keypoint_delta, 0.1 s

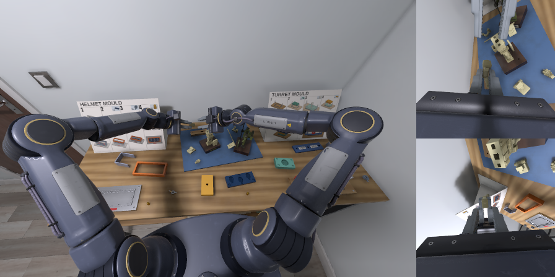R -36 511 508, -73 58 37, 4 58 -82, 27. L -98 553 537, 66 62 44, 2 57 -82, 12. Base. Camera 743, 0 78 63, 100 0 0

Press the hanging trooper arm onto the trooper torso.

R492506505499496498498496498 L499499497504488512503501492 B500500500
